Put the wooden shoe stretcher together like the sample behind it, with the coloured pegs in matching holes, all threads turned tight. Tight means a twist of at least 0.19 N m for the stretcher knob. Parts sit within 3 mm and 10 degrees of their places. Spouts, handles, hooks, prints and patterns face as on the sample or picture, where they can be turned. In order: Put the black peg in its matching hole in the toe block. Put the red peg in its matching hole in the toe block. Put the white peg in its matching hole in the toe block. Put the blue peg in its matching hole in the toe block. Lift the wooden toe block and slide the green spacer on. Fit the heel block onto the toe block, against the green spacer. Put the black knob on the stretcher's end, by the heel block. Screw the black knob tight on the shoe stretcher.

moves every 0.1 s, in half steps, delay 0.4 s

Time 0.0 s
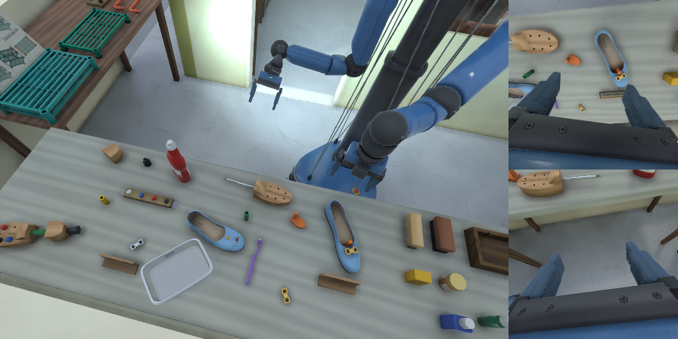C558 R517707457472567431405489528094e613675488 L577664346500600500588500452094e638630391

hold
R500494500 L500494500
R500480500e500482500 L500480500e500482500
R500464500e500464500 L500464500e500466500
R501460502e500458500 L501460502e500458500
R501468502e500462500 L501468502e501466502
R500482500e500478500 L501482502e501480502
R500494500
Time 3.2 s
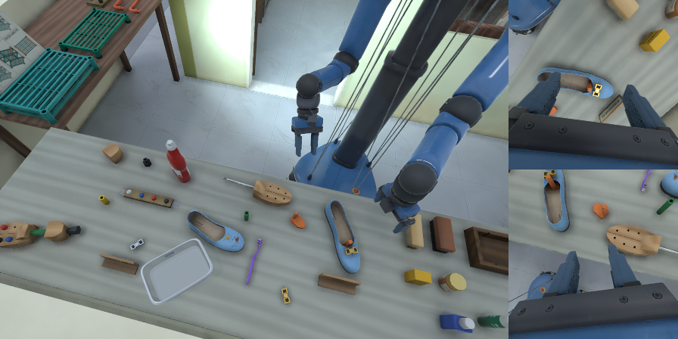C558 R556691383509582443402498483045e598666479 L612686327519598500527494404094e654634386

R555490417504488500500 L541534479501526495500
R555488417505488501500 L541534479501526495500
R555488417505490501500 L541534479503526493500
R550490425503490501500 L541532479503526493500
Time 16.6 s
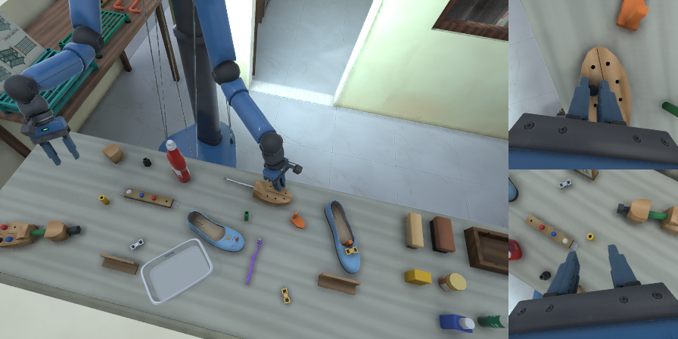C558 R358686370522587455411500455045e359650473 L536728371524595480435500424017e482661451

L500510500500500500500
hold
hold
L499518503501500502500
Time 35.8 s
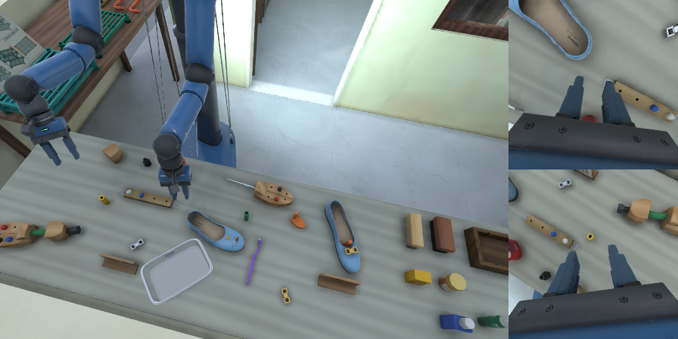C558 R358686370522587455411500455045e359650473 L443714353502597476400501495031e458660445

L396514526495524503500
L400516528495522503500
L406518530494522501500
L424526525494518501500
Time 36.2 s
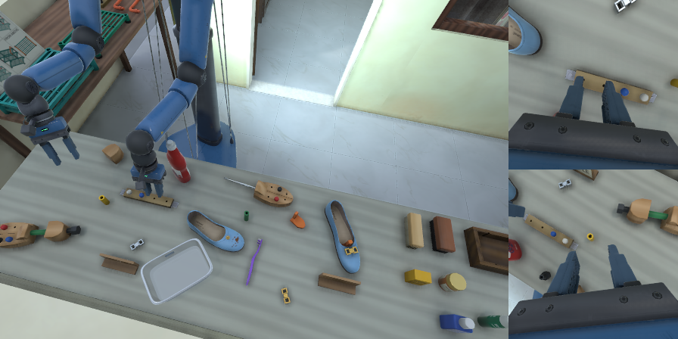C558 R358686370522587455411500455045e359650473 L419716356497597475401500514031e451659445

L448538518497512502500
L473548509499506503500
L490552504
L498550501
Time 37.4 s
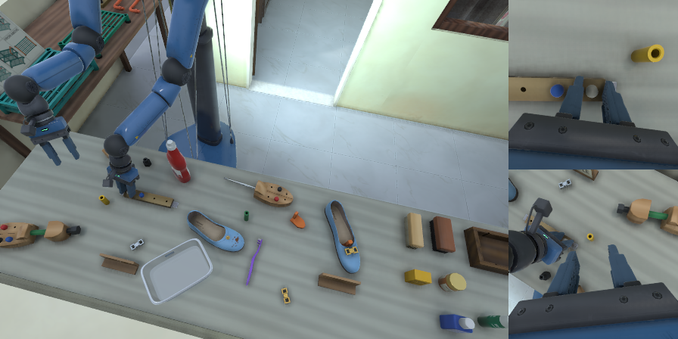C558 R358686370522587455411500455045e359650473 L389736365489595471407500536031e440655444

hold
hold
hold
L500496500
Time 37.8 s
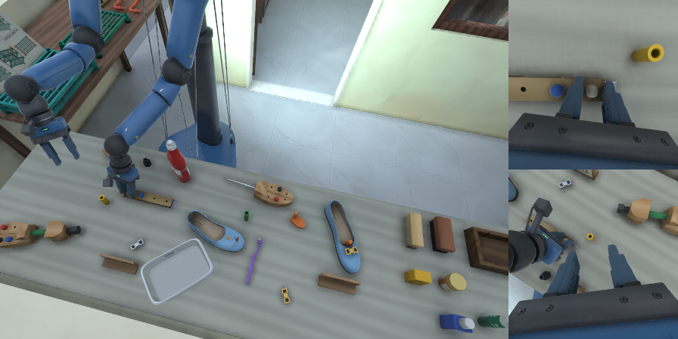C558 R358686370522587455411500455045e359650473 L389736365488595471407500536031e440655444

L500478500
L503456501
L515436498502498499500
L535428495503492498500
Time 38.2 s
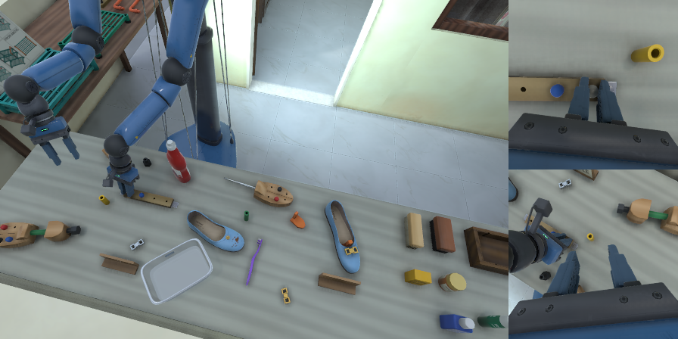C558 R358686370522587455411500455045e359650473 L389736365489595471407500536017e440655444

L562442490510486496500
L588468486514480496500
L600486483516476495500
L603492481515476493500
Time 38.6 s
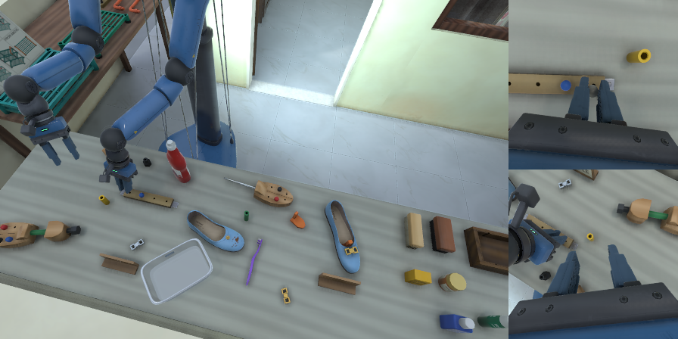C558 R358686370522587455411500455045e359650473 L391725365489595471406500535017e442657446

L603494481515476493500
L602494482515474493500
L600492483512474493500
L601492485510474494500
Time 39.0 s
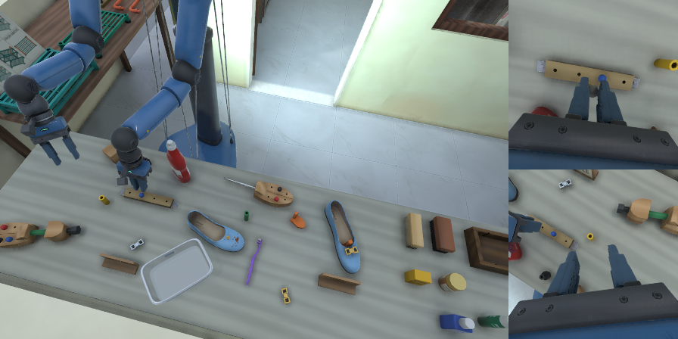C558 R358686370522587455411500455045e359650473 L410718362496598480402500520017e448658445

L602494487509474495500
L602494487509476495500
L601494490506476494500
L602496491502476496500
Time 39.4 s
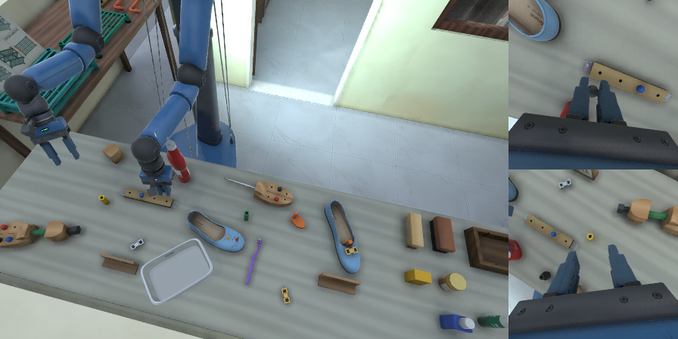C558 R358686370522587455411500455045e359650473 L433717358503599490400503501017e453657441

L602498494500478496500
L602498498497478495500
L602500501495478496500
L601502504493478497500
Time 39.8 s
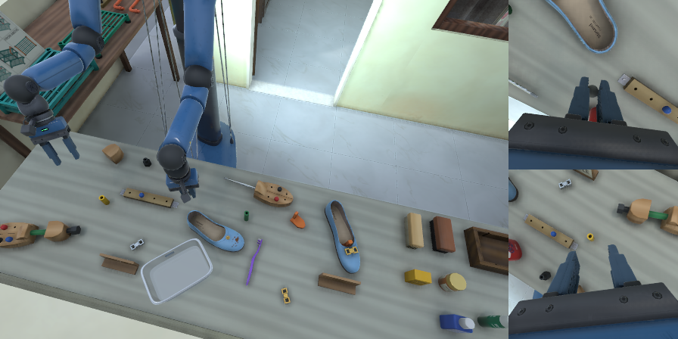C558 R358686370522587455411500455045e359650473 L456716355507600496402507482017e460656437

L603504507492478495500
L602504510491480496500
L601504511488480496500
L600504514488480496500
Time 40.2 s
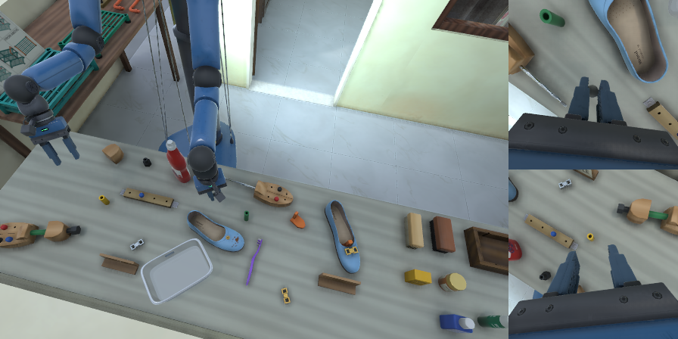C558 R358686370522587455411500455045e359650473 L479716355510599495407508465017e467656437

L600504518488480496500
L602504517488480496500
L601504516488482496500
L599504517489482497500
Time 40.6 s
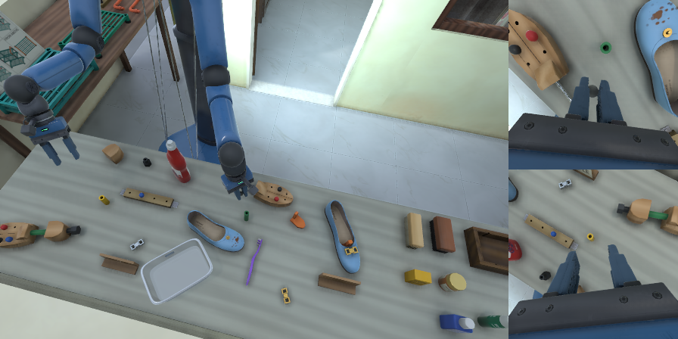C558 R358686370522587455411500455045e359650473 L501717357514598490414507450017e474657440

L598506518489482497500
L592508516489482497500
L572518514492486498500
L548528510493490497500
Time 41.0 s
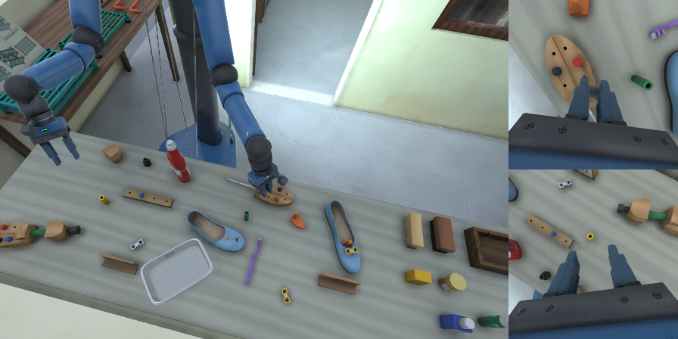C558 R358686370522587455411500455045e359650473 L524718361518597483422504437017e480658443

L525536506
L508536502
L500522500
hold
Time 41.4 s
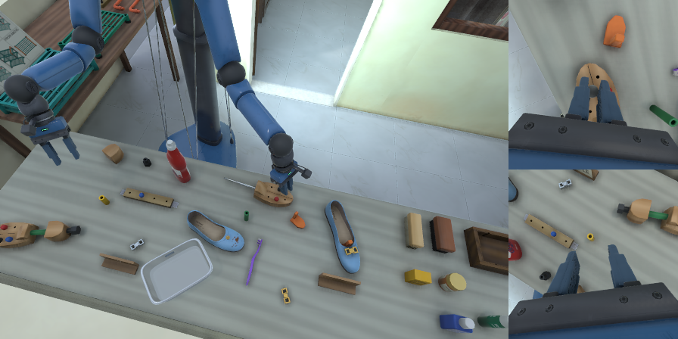C558 R358686370522587455411500455045e359650473 L542722364522595479430500428017e487657444

hold
hold
L499502503
L499504503
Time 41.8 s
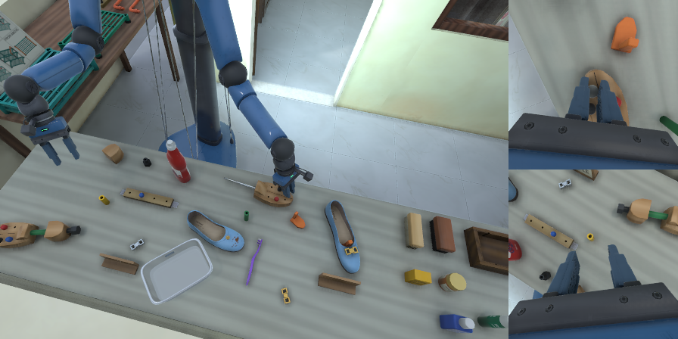C558 R358686370522587455411500455045e359650473 L544728364523595478431500427017e489656443

L501508502
L500510500
L500512500
L500512500
L500514500
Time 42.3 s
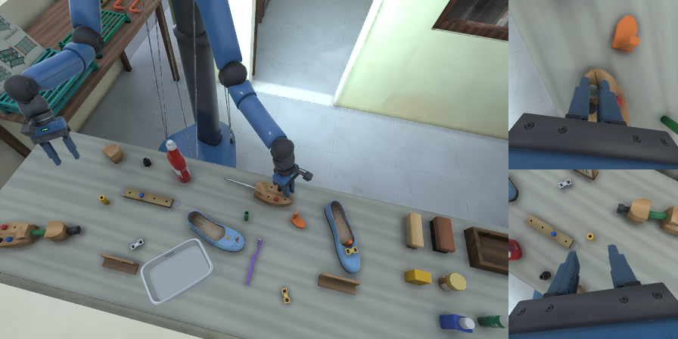C558 R358686370522587455411500455045e359650473 L544728365523595478431500427017e489656443

hold
hold
hold
L498518501501500502500
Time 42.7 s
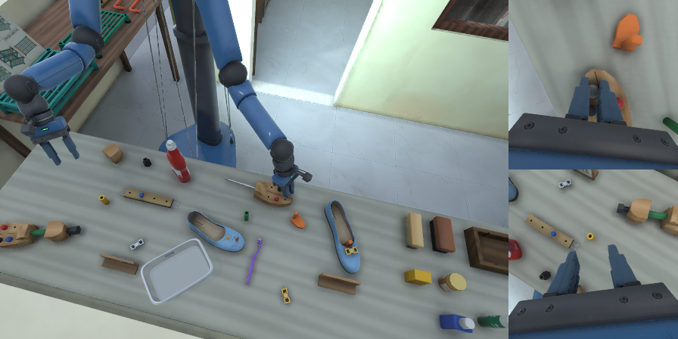C558 R358686370522587455411500455045e359650473 L544730365523595478431500427017e489656443

L499530503502500503500
L499536503
L499540503504500502500
L499548503
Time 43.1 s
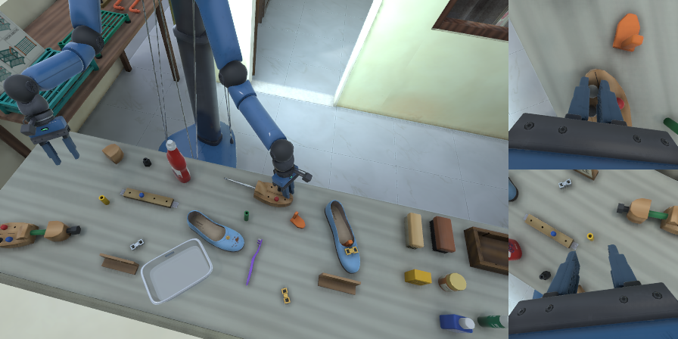C558 R358686370522587455411500455045e359650473 L544730365523595478431500427017e489656443

L498556504507500503500
L498556504
hold
hold
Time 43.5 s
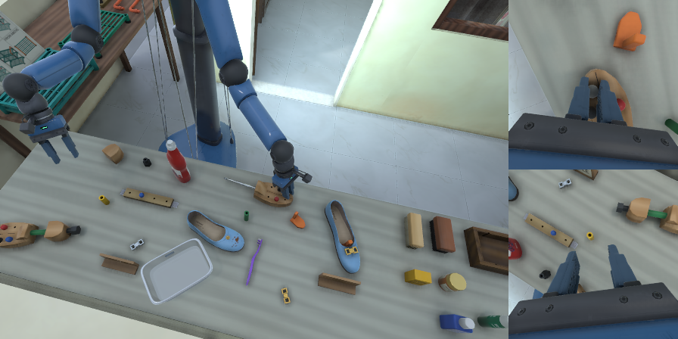C558 R357685371522586455411500455045e359650473 L544732365523595478431500427017e490654441

L499528503501500502500
L499502503498500501510
L498498501500500500506
L500496500
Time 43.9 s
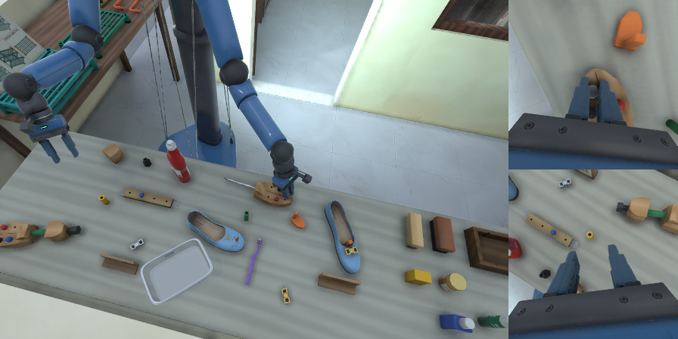C558 R357685371522586455411500455045e359650474 L544732365523595479431500427017e491653440

hold
L499492503
L500476500
L497460495497500499508
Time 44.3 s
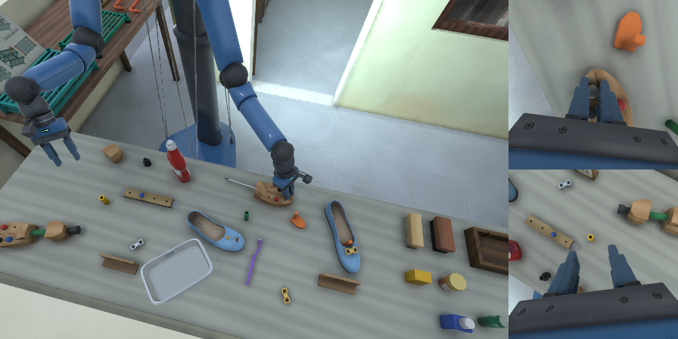C558 R359686369522587456411500455045e359650473 L544732364522595479431500427022e489656443

L474452485496506498500
L449452475495512496500
L427466465493516493500
L412482460489518490500
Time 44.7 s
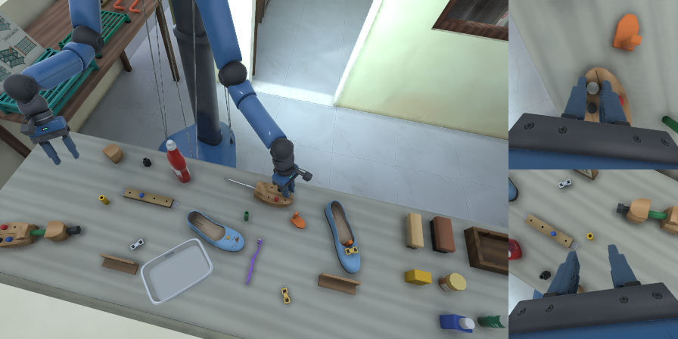C558 R358686370522587455411500455045e359650473 L544728365523595478431500427023e489656443

L404490458489520490500
L405490460490522492500
L405490464489522493500
L403488468490522495500
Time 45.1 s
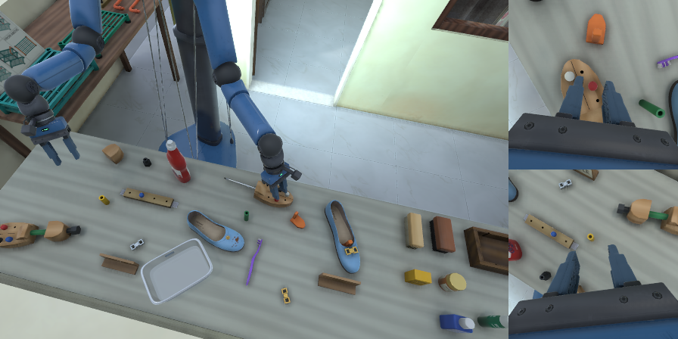C558 R359686370522587455411500455045e359650473 L532719358525593471424500434031e483659446

L402490473492522495500
L400488474492520495500
L398490478493520497500
L397490481495522499500
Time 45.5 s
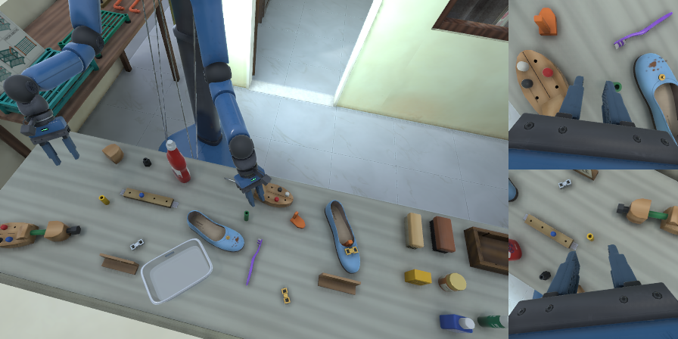C558 R358686370522587455411500455045e359650473 L510717350525588460415500448031e475661450

L397492485496522500500
L398496490497522499500
L395498494498522501500
L395498496499522503500
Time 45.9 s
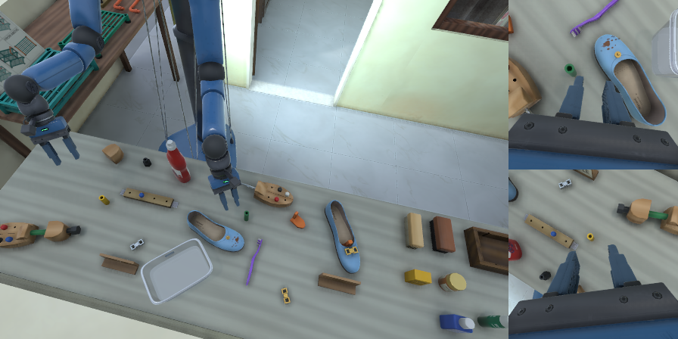C558 R358686370522587455411500455045e359650473 L487714344521585452408501462031e469662452

L395498501501522502500
L394502506504522502500
L395504513504522502500
L397506516505520501500
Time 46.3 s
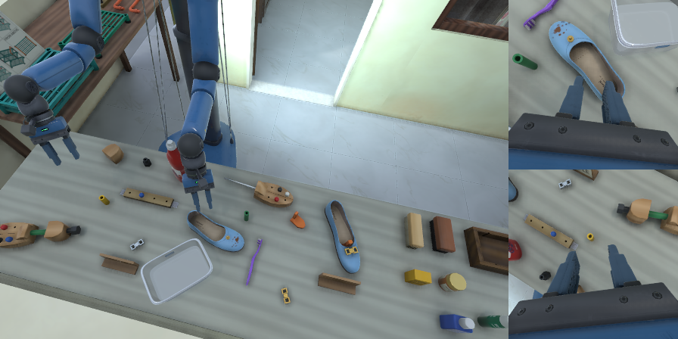C558 R358686370522587455411500455045e359650473 L464713342513584447402501478031e464663453

L398508520508520502500
L399508527510522501500
L403512536512522500500
L407514543514522501500
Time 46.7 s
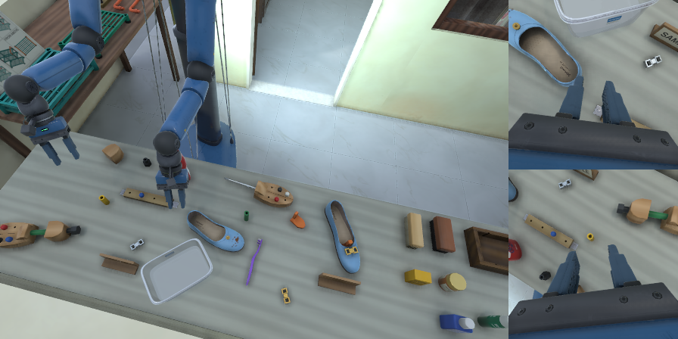C558 R358686370522587455411500455045e359650473 L441714344503585448400500494031e459662452

L414520550518520498500
L423522554520520497500
L441530545517516497500
L462542530511510498500
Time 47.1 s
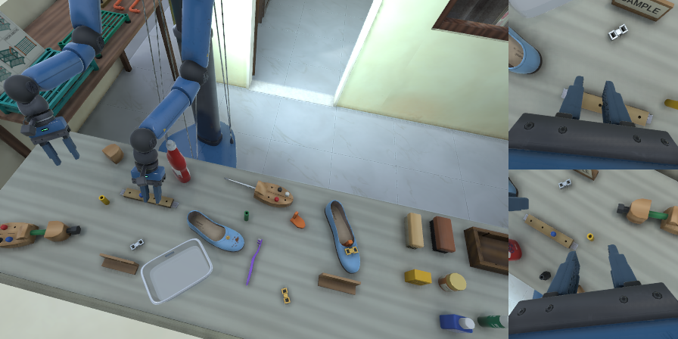C558 R358686370522587455411500455045e359650473 L418717351495589456401500510031e454661450

L483550515506504499500
L496550505
L500548500
L500540500
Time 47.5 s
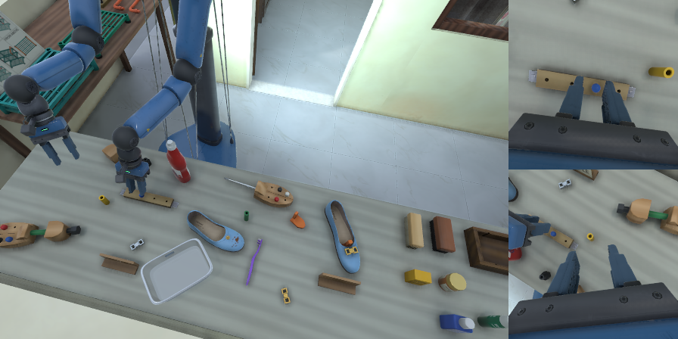C558 R358686370522587455411500455045e359650473 L403723361493594468403500523031e448659449

L500522500
hold
hold
hold
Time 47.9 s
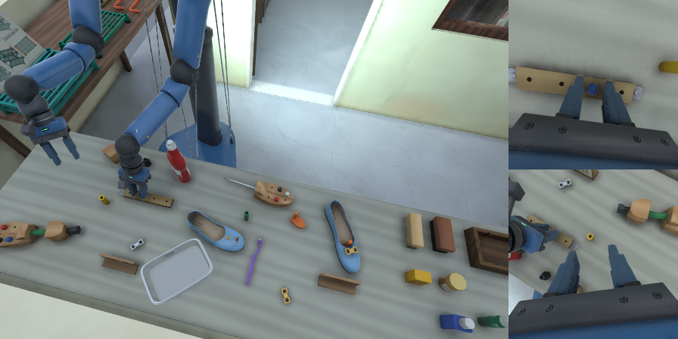C558 R358686370522587455411500455045e359650473 L402734362493595470403500524031e446658446

L501500502500500500469
hold
hold
L500498500
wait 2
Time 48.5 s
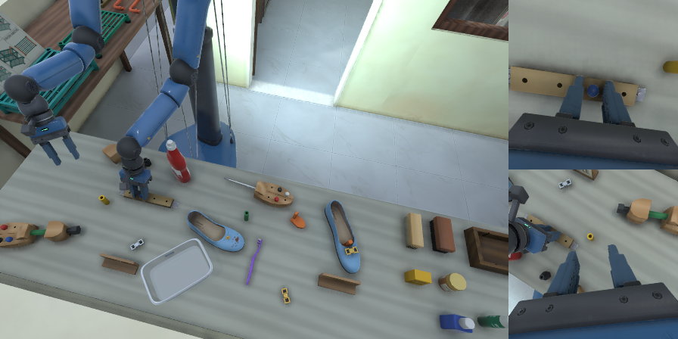C558 R358686370522587455411500455045e359650473 L402736362493595470403500524031e446658446

L500496500
L500476500
L502454499
L516432495501496502500
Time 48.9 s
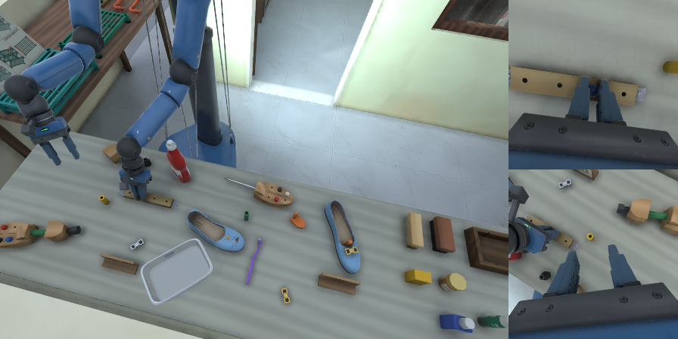C558 R358686370522587455411500455045e359650473 L402736362493595470403500524016e446658446

L535420492504490500500
L563434485506480499500
L587456477508472498500
L601472478508470498500
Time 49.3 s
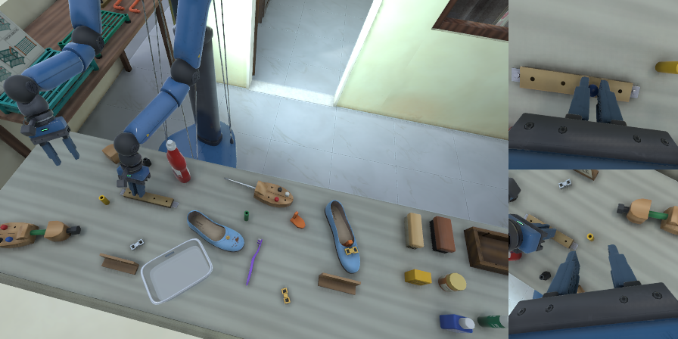C558 R358686370522587455411500455045e359650473 L402729362492595470403500524016e446658447

L608482481508468498500
L609488487506468499500
L608490493503468498500
L609496501502468499500
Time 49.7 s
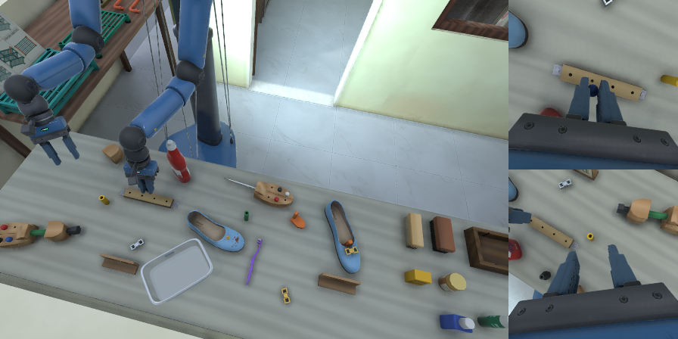C558 R358686370522587455411500455045e359650473 L418716358498596473400500508016e451659447

L609498506501468497500
L608500509501468497500
L608504511499468498500
L608508516498468497500
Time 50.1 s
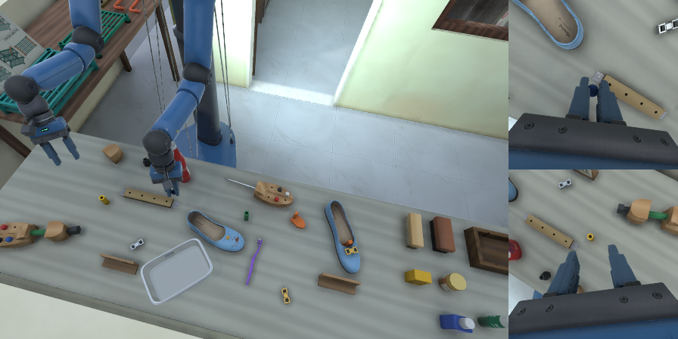C558 R358686370522587455411500455045e359650473 L442713356504597477401500483016e457660446

L606506517498468497500
L607506521496468498500
L606508524496470498500
L606510524498470497500
